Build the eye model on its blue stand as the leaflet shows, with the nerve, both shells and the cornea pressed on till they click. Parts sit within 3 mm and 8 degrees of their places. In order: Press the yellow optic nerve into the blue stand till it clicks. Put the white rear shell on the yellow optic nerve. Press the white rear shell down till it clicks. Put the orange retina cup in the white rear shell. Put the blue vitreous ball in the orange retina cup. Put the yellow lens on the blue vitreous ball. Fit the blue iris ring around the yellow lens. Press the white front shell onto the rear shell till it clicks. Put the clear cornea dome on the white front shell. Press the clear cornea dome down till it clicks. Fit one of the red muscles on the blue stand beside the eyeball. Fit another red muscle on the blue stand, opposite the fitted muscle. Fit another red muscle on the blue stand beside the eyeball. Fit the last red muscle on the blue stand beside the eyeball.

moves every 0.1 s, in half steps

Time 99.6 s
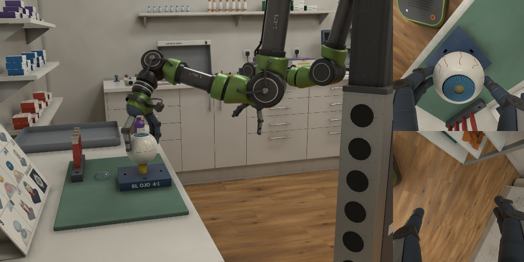C513 R554595692470591530436458564126t500425646i512574647m488574647e620534626 L457576544500600500439500420087t500553645i512449647m488449646e549536535

hold
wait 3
L503500499
L503502499t500480500i500514500m500515500
L503506499t500465496i500526498m500527498
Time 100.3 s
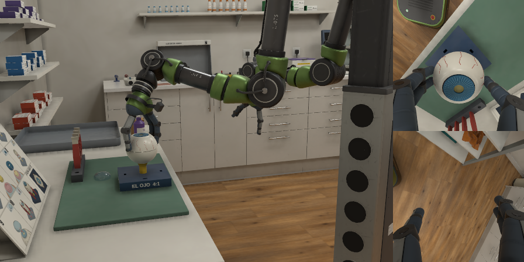C513 R554595692470591530436458564126t500425646i512574647m488574647e620534626 L457576544500600500440500420086t500553645i512450647m488449647e549536535

L503510499t500452489i500537494m500537494
L503514499m500538494
L503520499t500452488i500539493m500540493
L503524499
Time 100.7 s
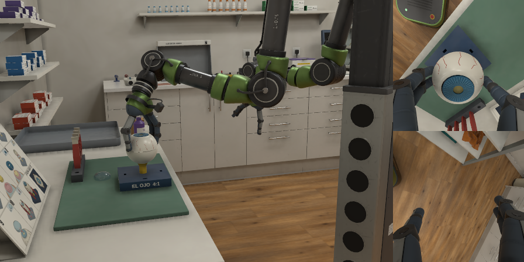C513 R555595692470591530436458564126t500425646i512574647m488574647e620534626 L457576544499600500440499420084t500551645i512450646m488449646e549536535

L503526499
hold
L503524499
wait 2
L503512499t500455490i500537495m500537495
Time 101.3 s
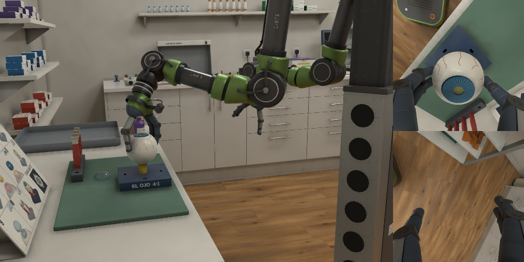C513 R555595692470591530436458564126t500425646i512574647m488574647e620534626 L457577544499600500440500420084t500551644i512450646m488449646e549536535

L503502499t500461494i500531497m500532497
L503496499t500468496i500526498m500527498
L503494499t500474498i500521499m500522499
L503494499t500477499i500519499m500519499
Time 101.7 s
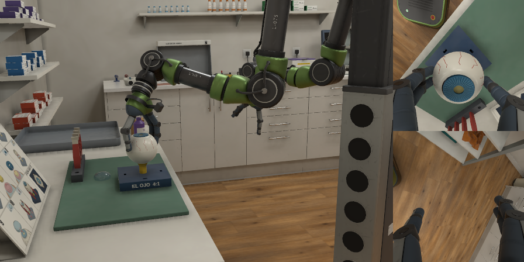C513 R554595692470591530436458564126t500425646i512574647m488574647e620534626 L457576544500600500440500420085t500552644i512450646m488449646e549536535

Lt500479500i500517500m500518500
Lt500481500i500516500m500516500
Lt500481500i500515500m500515500
Lt500482500i500514500
Lt500483500m500514500
Li500513500
hold
Lt500492500i500507500m500507500
L503498499t500501500i500501500m500501500
L503500499t500502500i500499500m500499500
Lt500503500i500497500m500497500
Lt500503500i500496500m500496500
Lt500507500i500492500m500493500
